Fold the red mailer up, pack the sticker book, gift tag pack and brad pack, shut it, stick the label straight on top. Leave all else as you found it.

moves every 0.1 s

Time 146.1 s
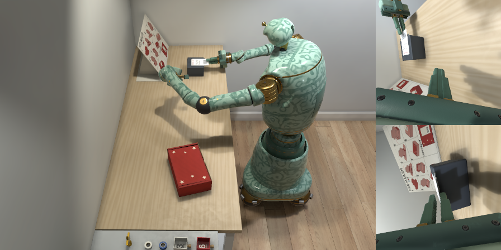C545 R523828724401517502517599499010e646816745 L481817657531571564469571437000e513788571

R501499500500500500497
hold
R500499500500500500497
hold
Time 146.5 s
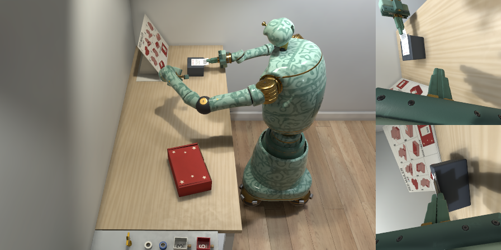C545 R523828724402517502517599499000e646816745 L481817657531571564469571437000e513788571

hold
hold
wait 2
R500500500
hold
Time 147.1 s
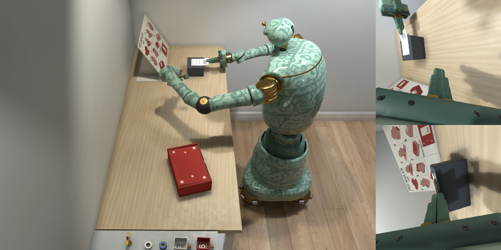C545 R523828724402517502517599499000e646816745 L481817657531571564469571437000e513788571

hold
hold
R503487500500500499500
R506474500500500497500
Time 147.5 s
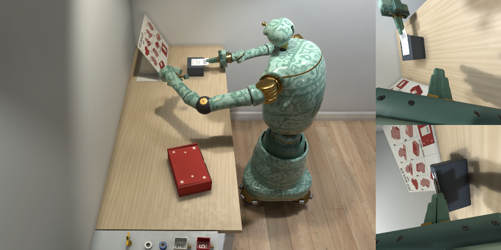C545 R523827724402518502518598499000e646814746 L481817657531571564469571437000e513789571

R508465500500500496500
R508463500500500496500
R507469499500500497500
R505476499500500498500
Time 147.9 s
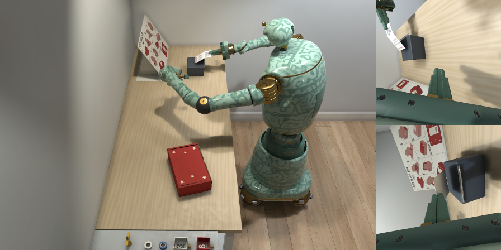C545 R526812724403523502523597499000e646803752 L481817657531571564469571437000e513788571

R503486499
R501494500500500499500
hold
hold
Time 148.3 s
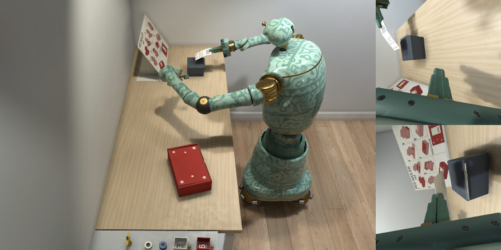C545 R527809724403524502524597499000e646800753 L481817657531571564469571437000e513789571

R501500500
B498504504
B495511512
B491519522
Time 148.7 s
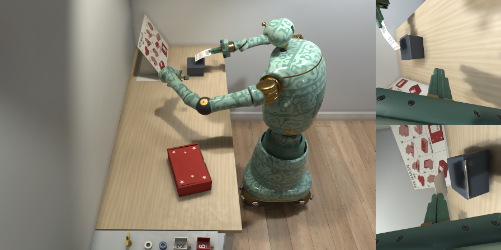C545 R525809720403524501524597499000e644800751 L481817653530571564469570436000e514788566

B487527530
B483534537
B480539544
B477544550
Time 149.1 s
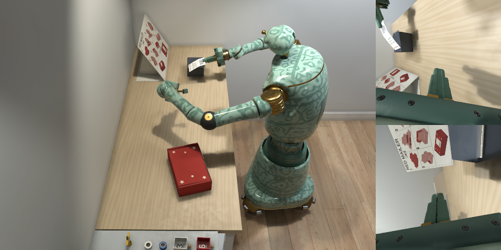C545 R514809691403524490524597502000e628800735 L477817620523571567477570433000e519788537

B476548553
B475550555
B474550557
B474550557
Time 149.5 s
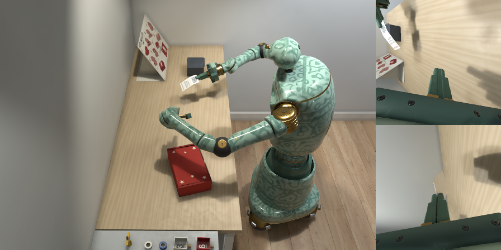C545 R503809646406524475524597506000e608800707 L478817569512571570488571430000e533789495

B475548553
B477545549
B480540544
B483534538
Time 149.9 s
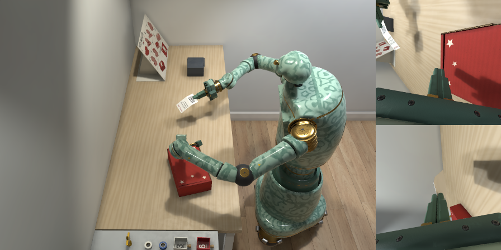C545 R499809603411524461522597510000e595800680 L486817523501571571498571429000e551788458

B487527531
B491520522
B495512513
hold
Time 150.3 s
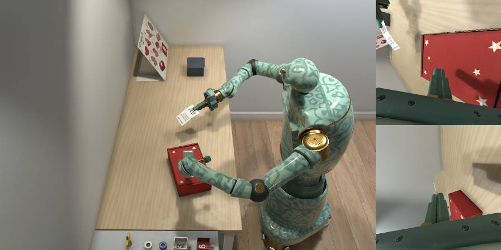C545 R500809583414524455522597511000e589800666 L492817503496571571503571429000e562789442

hold
hold
hold
hold
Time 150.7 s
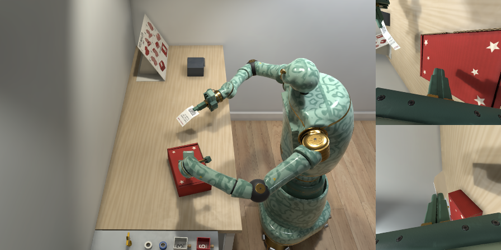C545 R500809583414524455522597511000e589800666 L492817503496571571503571429000e562789442

hold
R502498481500502500500 L503494489495506505510
R503497460500504499500 L505489477490512511506
R504496446501506498500 L506486469487516514500
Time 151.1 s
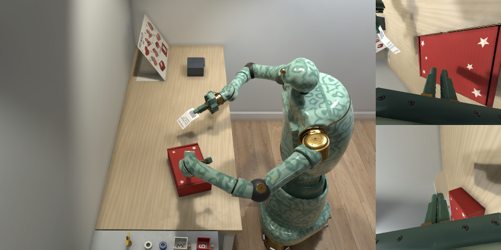C545 R500809575413525457522597510000e584804660 L493814498496575566492565425001e562786441

R505495442501507498500 L506485467486517515500
R505495441501507499500 L506484467485518515500
R505495441501507499500 L507484466485518515500
R503497440501507499500e476515430 L506484465485518516500
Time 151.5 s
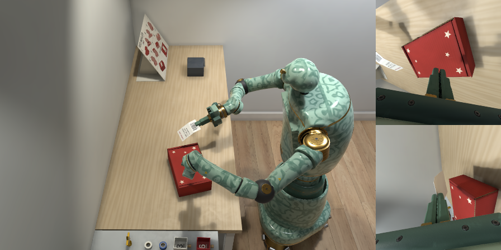C545 R502807550410527466526596509000e570815635 L495808484493587549459543419002e565781436

R499499441500507499500e481509429 L505483466485518516500
R491503442500507499500e486503431 L505482466485518515500
R485508446500507498500e491497435 L505483467485518515500
R484509455501506499500 L504486472487515513500
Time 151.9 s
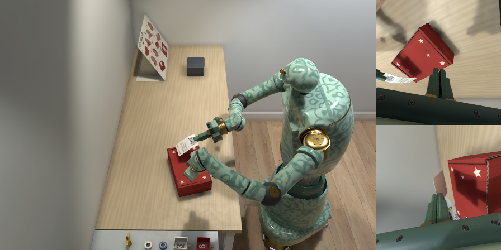C545 R498808526408530476529595507000e564816605 L497801469483593533432513428002e570777430

R487508466501504499500 L503488479490511510500
R493505482 L502493489495506505500
hold
hold
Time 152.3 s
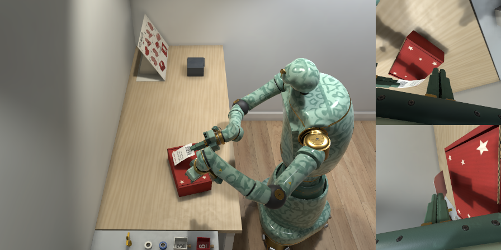C545 R495811516407531480530595507000e564814594 L498798463478594526424500435002e572776427

L501499501500500500500
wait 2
R500499500
hold
R500500499
R500500500
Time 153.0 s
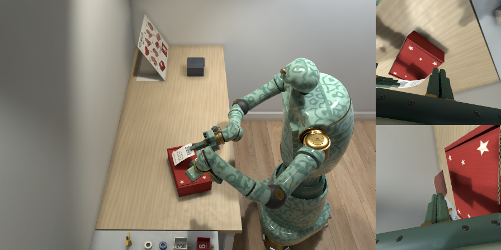C545 R495811516407531480530595507000e564814594 L498798464478594526424500435002e572776427

hold
hold
R507511498500498500500 L494505517500504501500
R513522496500496500500 L487511534501508502500
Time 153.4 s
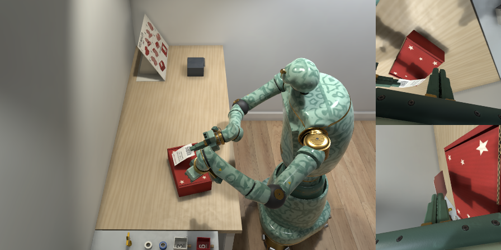C545 R496813516407531479530595507000e564815595 L497799466478594527422500437002e571777428

R512527499 L482515545501511503500
R509524501 L481516548501512504500
R507520501 L481516550501512504500
R505515501500499500500e502504505 L481516551501511504500
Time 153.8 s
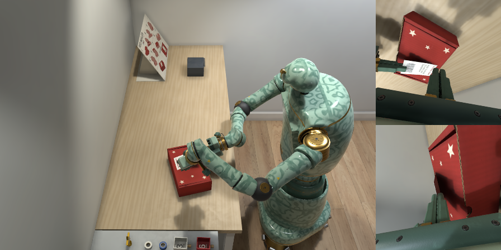C545 R500823515408531476530595508000e567820597 L489806486479593532413497451002e562781441

R503510501e500501505 L481517551501511504500
R502505501 L481518550502512504500
R502502500 L483521547502511504500
L486526541501509503500
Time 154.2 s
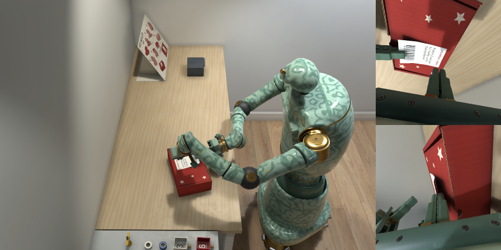C545 R501826516408531476530595508000e568821599 L481814506481591537406494466002e554785457

R501499500 L492531526500506502500
L498531510500502502500
L500524500
L500515499
